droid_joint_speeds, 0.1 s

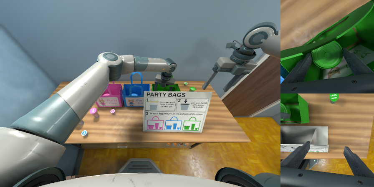R joints 105 70 -93 115 99 -98 54, 501 -419 290, 0 0 -100, -15 -99 0, 101. L joints 88 -10 -105 62 -85 76 -132, 623 -171 92, 0 1 -100, -41 -91 0, 91. Torso joints 780. Base. Head 0 49. Camera 135 -4 663, 66 0 -75, 0 -100 0

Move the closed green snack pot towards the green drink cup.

[0.00, 0.00, 0.00, 0.00, 0.00, 0.00, 0.00, 0.21, -0.11, -0.02, -0.05, -0.06, -0.07, -0.07, -0.01, 0.35, 0.000, 0.000, 0.000, 0.00, 0.00, 0.00]
